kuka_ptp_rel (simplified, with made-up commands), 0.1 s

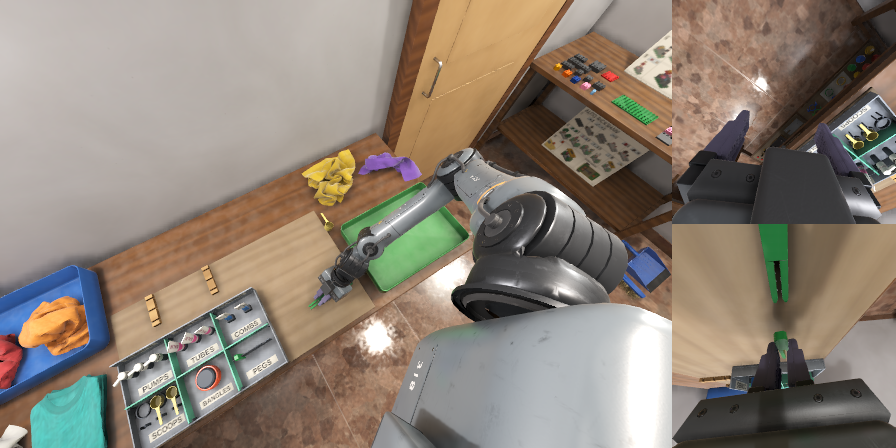R joints 14 54 -74 101 -13 -14 29, 303 -155 52, 27 55 -79, -92 40 -3, 15. L joints -17 9 12 118 43 -107 39, 300 400 179, 0 0 -100, 100 0 0, 94. Torso joints 619. Base. Camera 190 -54 931, 21 -38 -90, -87 -48 0

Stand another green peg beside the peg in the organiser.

R: PTP_REL {A1 1.00, A2 0.05, A3 -0.90, A4 0.74, A5 0.45, A6 -0.10, A7 -5.74}
R: GRIP(9.1)
L: PTP_REL {A1 -0.05, A2 -0.03, A3 -0.04, A4 0.03, A5 0.01, A6 0.02, A7 0.03}
